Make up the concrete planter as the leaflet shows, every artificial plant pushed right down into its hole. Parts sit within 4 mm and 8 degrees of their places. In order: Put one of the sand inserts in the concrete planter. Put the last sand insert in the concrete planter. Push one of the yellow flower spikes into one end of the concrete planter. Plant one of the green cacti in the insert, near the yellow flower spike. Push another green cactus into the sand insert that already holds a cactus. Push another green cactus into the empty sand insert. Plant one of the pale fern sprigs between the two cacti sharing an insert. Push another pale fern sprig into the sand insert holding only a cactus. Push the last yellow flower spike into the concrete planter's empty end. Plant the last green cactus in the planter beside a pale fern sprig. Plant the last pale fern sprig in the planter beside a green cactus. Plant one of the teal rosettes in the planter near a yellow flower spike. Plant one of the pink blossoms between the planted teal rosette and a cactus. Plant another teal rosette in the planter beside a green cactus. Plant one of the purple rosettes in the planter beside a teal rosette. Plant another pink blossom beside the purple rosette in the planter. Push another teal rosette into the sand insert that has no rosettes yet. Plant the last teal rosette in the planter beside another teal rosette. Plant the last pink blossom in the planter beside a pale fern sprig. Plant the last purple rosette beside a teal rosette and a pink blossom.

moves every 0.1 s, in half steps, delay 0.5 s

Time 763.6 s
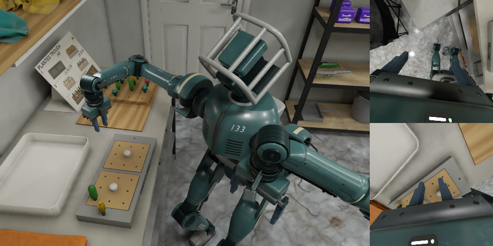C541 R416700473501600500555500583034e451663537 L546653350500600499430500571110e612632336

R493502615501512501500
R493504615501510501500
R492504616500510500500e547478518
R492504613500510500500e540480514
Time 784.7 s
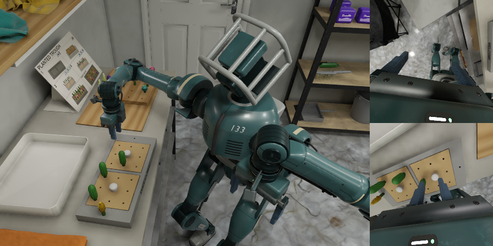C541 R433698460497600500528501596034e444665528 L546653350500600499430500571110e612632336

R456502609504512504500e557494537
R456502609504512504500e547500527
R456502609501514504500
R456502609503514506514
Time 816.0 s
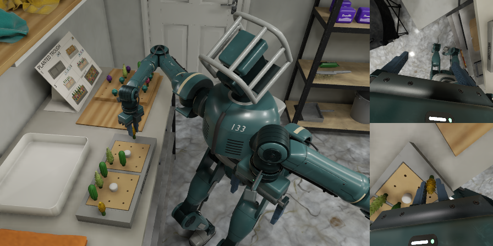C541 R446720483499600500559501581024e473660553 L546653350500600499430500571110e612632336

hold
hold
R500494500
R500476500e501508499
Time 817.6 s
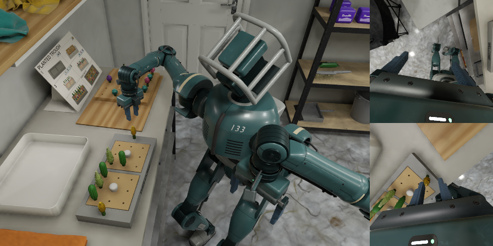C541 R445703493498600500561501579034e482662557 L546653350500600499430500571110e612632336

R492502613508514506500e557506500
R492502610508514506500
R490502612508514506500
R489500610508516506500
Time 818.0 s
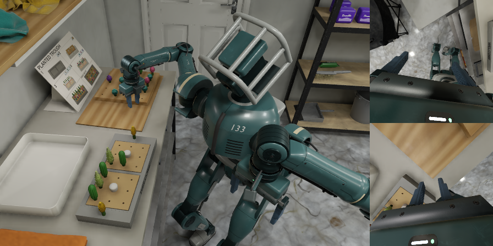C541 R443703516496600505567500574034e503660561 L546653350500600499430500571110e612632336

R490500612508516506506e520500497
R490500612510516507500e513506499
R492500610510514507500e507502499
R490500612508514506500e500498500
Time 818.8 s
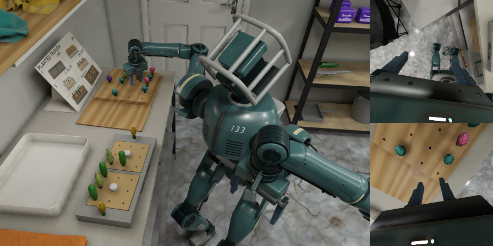C541 R440704563491598516581498558040e519661561 L546653350500600499430500571110e612633336

R487500612506512506500
R487502609507510504500
R489504607507510504500
R490506598506508503500e439506499
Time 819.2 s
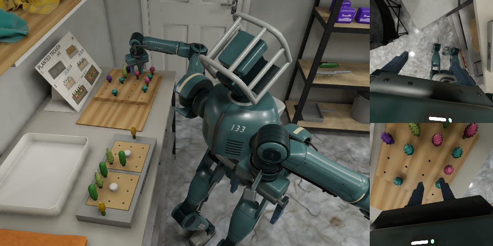C541 R438704587489597523587498549040e518661561 L546653350500600499430500571110e612632336

R489508582506506503500e438510497
R490510555
R493510533503502503500
R496506513501502501500
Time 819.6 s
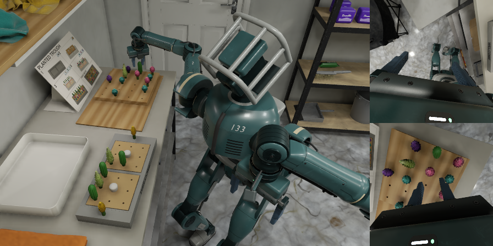C541 R437704610488595527591500542040e510660562 L546653350500600499430500571110e612632336

R497502503
hold
hold
hold
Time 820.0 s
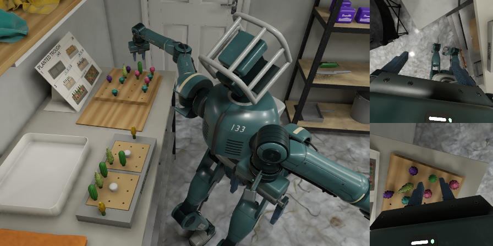C541 R436706627488594530593500537040e498662561 L546653350500600499430500571110e612632336

R497518500
R499538501
R499558501
R500564500
R500554500501500501500
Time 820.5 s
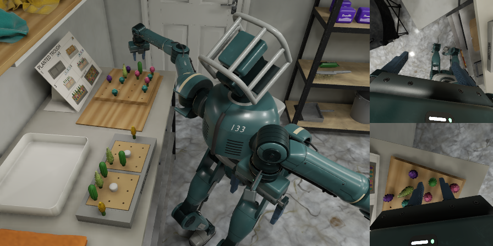C541 R435707629488594531593500537040e497662561 L546653350500600499430500571110e612632336

R500536500
R500516500
hold
hold
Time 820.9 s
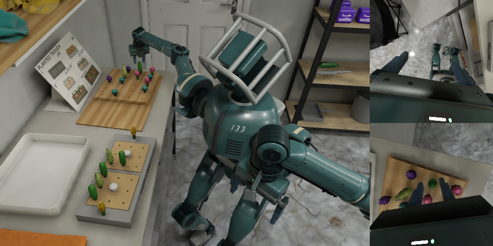C541 R435714629488594531593500537040e497665561 L546653350500600499430500571110e612632336

R500500500500500500460
hold
hold
hold
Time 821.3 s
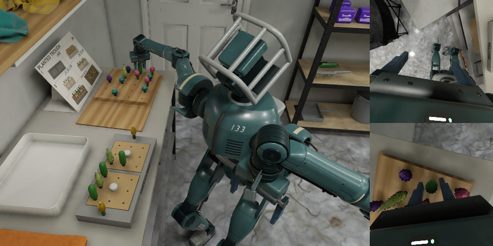C541 R435722629487594532593500537040e497669561 L546653350500600499430500571110e612632336

hold
hold
R500498500
R500484500
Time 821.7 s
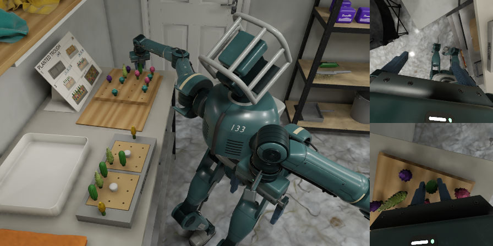C541 R435722629487594532593500537026e497669561 L546653350500600499430500571110e612632336

R499466499
R499440496500496500500e506478500
R499422490500490500500
R500412469500486500500
R496416445500480500500
R494434421500476500500
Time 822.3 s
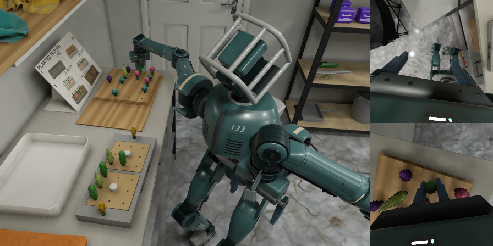C541 R435721629487594532593500537025e497668561 L546653350500600499430500571110e612632336

R494456401499474499500e557488500
R493480391499472499500e555504499
R493496385497468500500e549512499
R491506384497466500500e538514499
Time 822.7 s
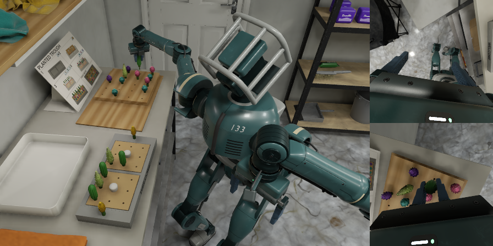C541 R435706626485594531591500542025e500662561 L546653350500600499430500571110e612632336

R491512384497466500500e534514497
R490514383499464499500e525514497
R491514384499464499500e514530500
R491512384497462500500e506540500
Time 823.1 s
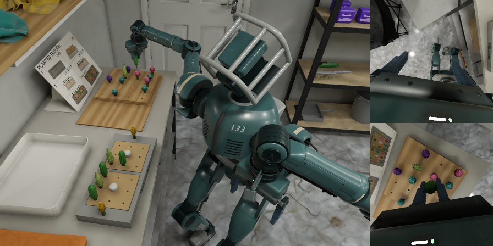C541 R433696608480594529581500558025e511658561 L546653350500600499430500571110e612632336

R493512385497462500500e500532500
R494514390499462499500e494518500
R493512388500462500500e493512501
R493512388500460500500e484508501
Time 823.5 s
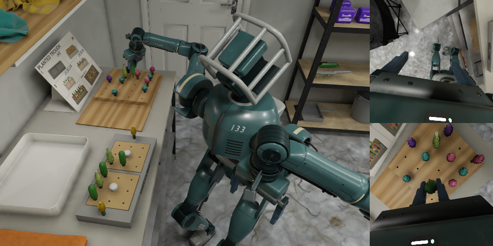C541 R432697584474594523565500576025e519661561 L546653350500600499430500571110e612632336

R493510391499462499500e475508503
R493508388497462500500e469506503
R494512390497462500500e462504501
R494510387500460500500e455504503
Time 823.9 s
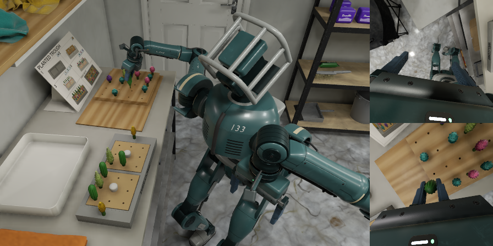C541 R430699560469594515542500591025e519667561 L546653350500600499430500571110e612632336

R494510384500462500500
R494510384500462500500
R496510385499464499500
R496510385499466499500e415496489
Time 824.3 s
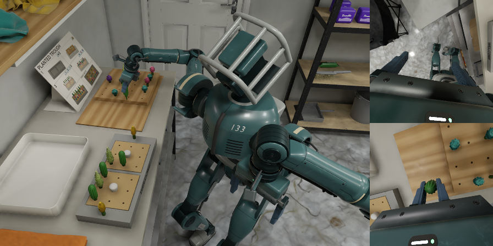C541 R429701537466594505516500599025e515668561 L546653350500600499430500571110e612632336

R497510384500466500500e411496485
R497510384499468501500e405496476
R498510385499470501500e401492466
R501512385499472499500
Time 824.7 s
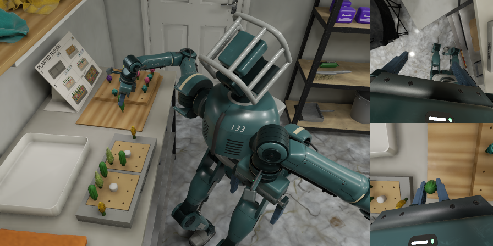C541 R427703513465594496488499599025e503667562 L546653350500600499430500571110e612632336

R501510388499474499500
R504512400500480500500
R508512415499484501500
R508514443499490501500
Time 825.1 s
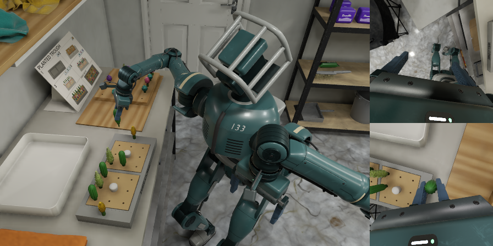C541 R426705489467594488465499594025e485666558 L546653350500600499430500571110e612632336

R504516470500494500500
R501512487
R500504497
hold
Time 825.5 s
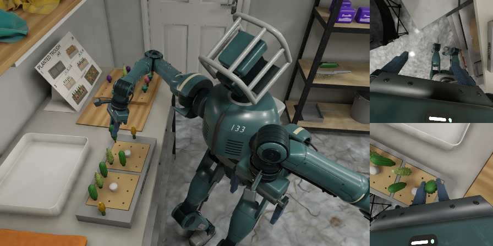C541 R427707466471594483448499586025e463664548 L546653350500600499430500571110e612632336

hold
R499508501
R499514501499500499500
R499520501
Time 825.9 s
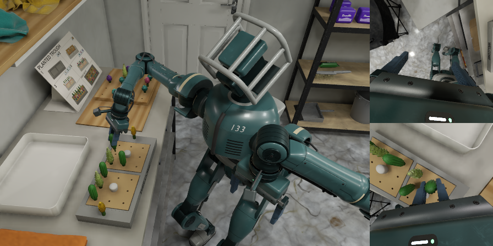C541 R428710458471594481444499583025e457664542 L546653350500600499430500571110e612632336

R500522500
R500526500
R500526500
R501524501
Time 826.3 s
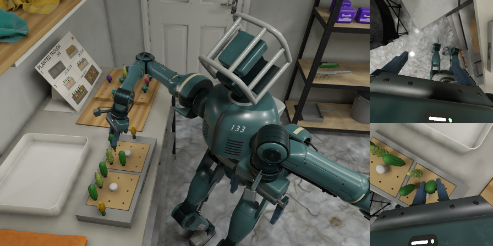C541 R428711458471594481444499583025e457664542 L546653350500600499430500571110e612632336

R500518500
R500512500
R500504500
R500504500500500500500
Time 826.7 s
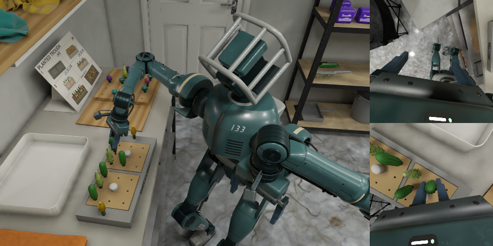C541 R428715458472594480444500583025e457664543 L546653350500600499430500571110e612632336

hold
R500504500500500500510
hold
hold
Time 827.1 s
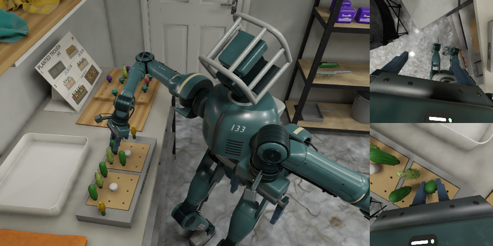C541 R428719458471594480444500583025e457664543 L546653350500600499430500571110e612632336

R500500500
R500496500
R500480500
R500460500
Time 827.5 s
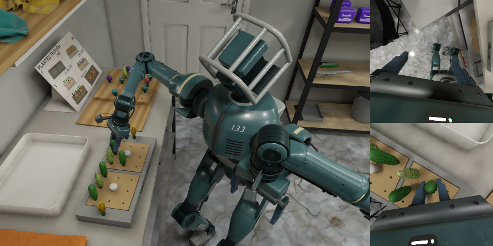C541 R428719458471594481444500583032e457664543 L546653350500600499430500571110e612632336

R500430500
R499412504
R496418518500506500500
R494438540500512500500
R492466571500518500500e547510538
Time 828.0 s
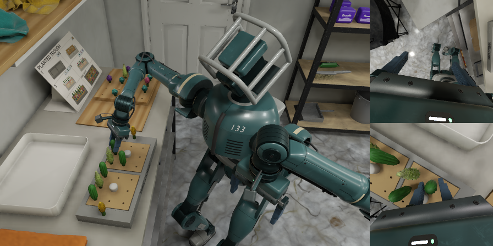C541 R428718458471594480444500583035e457664543 L546653350500600499430500571110e612632336

R489488596500522500500e575518552 Le500502500
R489500613500526500500e592518552
R490502615500528500500e595512547
R489504616501532499500e591514539
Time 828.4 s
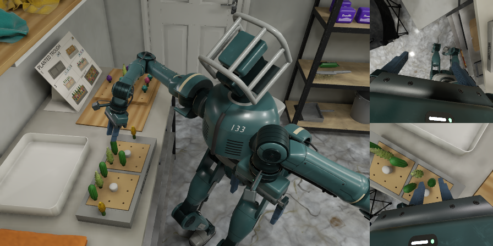C541 R427702460471594481445500583035e458664543 L546653350500600499430500571110e612632336

R487502615501534499500
R486502616500536500500
R487500617501538501500
R489502616501538501500e561510510
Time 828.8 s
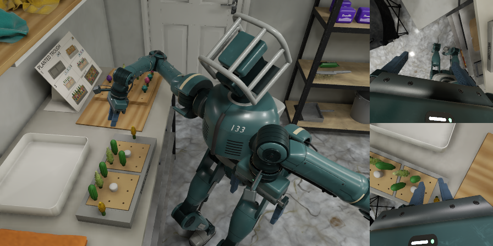C541 R425698478468594485458501591035e472666553 L546653350500600499430500571110e612632336

R489502613501538499500
R489502610500538500500
R490502609500538500500
R490500609500540500500e527498501
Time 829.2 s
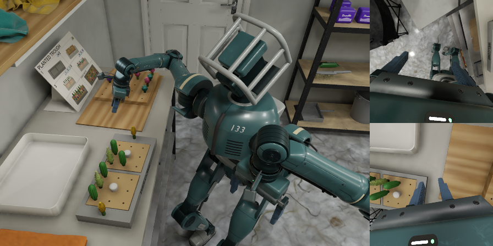C541 R423698502466594492481501598035e490669560 L546653350500600499430500571110e612632336

R490500609501540499513e518502501
R489502610503538500500e508500500
R490502612503538500500e503496500
R490502612500538500500e497492500
